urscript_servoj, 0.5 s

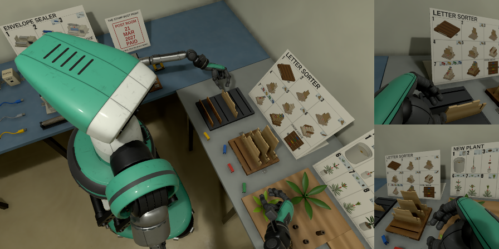R joints -16 46 42 116 94 -74 17, 406 -363 218, 5 71 -70, 100 -7 -1, 19, tips 15 30 124, 23 64 125, 6 64 125, -10 40 66, -21 40 60. L joints 35 48 -32 87 90 -42 13, 585 188 104, -1 -72 -70, -100 7 -6, 19, tips 15 -30 125, 23 -64 126, 6 -64 125, -10 -40 66, -21 -39 59. Torso joints 244. Base. Camera 86 -406 1058, 21 44 -87, 89 -46 -2
servoj([-0.2749, 0.8043, 0.7405, 2.0284, 1.6466, -1.2868, 0.2968]) # right
rq_move(205) # right
set_thumb([0.015, 0.030, 0.124]) # right
set_index([0.023, 0.064, 0.125]) # right
set_middle([0.006, 0.064, 0.125]) # right
set_ring([-0.010, 0.040, 0.066]) # right
set_little([-0.021, 0.040, 0.060]) # right
servoj([0.6185, 0.8423, -0.5615, 1.5255, 1.5735, -0.7302, 0.2307]) # left
rq_move(203) # left
set_thumb([0.015, -0.030, 0.125]) # left
set_index([0.023, -0.064, 0.126]) # left
set_middle([0.006, -0.064, 0.125]) # left
set_ring([-0.010, -0.040, 0.066]) # left
set_little([-0.021, -0.039, 0.059]) # left
set_torso([0.244])
set_base([0.000, 0.000, 0.0000])

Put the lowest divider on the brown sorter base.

rq_move(207) # right
set_middle([0.006, 0.063, 0.125]) # right
set_little([-0.021, 0.039, 0.059]) # right
servoj([0.6136, 0.7906, -0.5976, 1.5101, 1.5178, -0.6886, 0.2477]) # left
set_thumb([0.015, -0.029, 0.125]) # left
set_base([0.000, 0.000, 0.0001])
